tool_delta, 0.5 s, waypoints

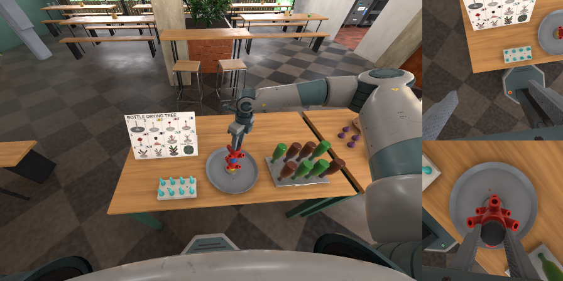R 131 560 437, 0 100 -1, 71 1 71, 40. L -385 94 289, 0 100 0, 100 0 7, 128. Base. Camera 817, 0 77 64, 100 0 0

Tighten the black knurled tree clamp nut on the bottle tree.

R504500501500502645488 L501499501 B500500500
